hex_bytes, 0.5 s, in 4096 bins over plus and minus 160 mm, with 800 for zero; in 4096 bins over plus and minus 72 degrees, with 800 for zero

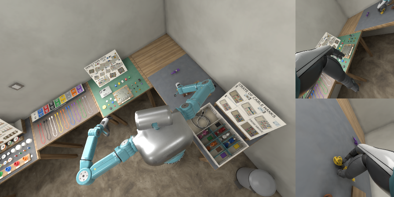R 118 1434 695, 27 96 9, -34 0 94, 17, tips 15 25 124, 15 70 125, 7 43 74. L -544 1142 252, 0 100 0, -7 0 -100, 96, tips 15 12 123, 21 -106 124, 4 -106 125. Base. Camera 1450, -16 91 38, 98 17 0

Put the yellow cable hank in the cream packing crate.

800800800800800800F1E80086D8008037A3801800800800800800800800800800000800800800800800800800800800800800800
